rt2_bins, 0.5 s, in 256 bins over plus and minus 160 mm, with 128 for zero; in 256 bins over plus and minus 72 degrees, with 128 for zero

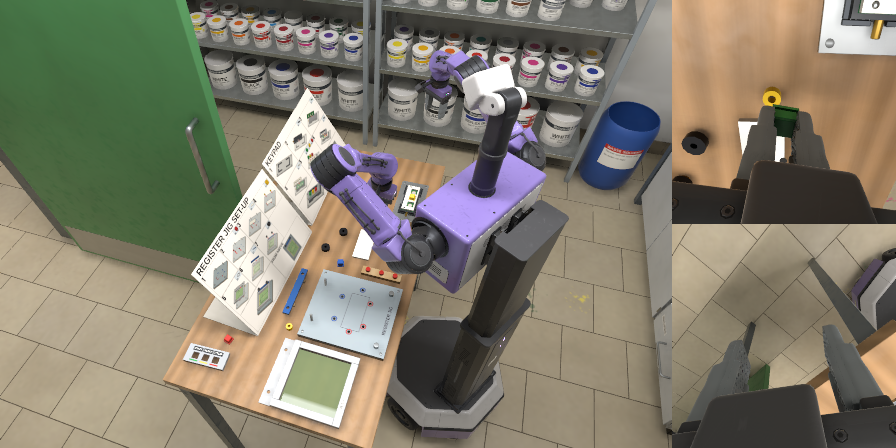R 552 -445 132, 0 0 -100, -99 10 0, 62. L 367 42 81, 0 1 -100, -93 -36 0, 17. Base. Camera -355 818 1321, 49 -39 -78, -67 -75 -4

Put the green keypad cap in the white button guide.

0 128 128 128 128 128 128 87 116 49 114 128 128 139 231 128 128 128
